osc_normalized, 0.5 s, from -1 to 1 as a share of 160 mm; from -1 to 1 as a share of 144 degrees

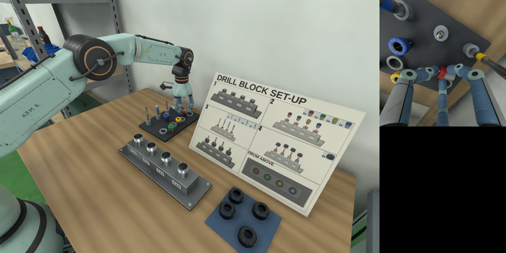R 646 -16 35, 0 0 -100, 100 -2 0, 21, tips 0 -17 145, 16 8 145, -18 10 146. Base. Camera 107 -513 481, 62 51 -59, 65 -76 1

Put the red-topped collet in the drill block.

[-0.031, 0.000, 0.000, 0.003, 0.001, 0.005, 0.91, 0.000, -0.007, 0.003, 0.009, 0.004, 0.004, -0.008, 0.004, 0.002, 0.000, 0.000, 0.000]
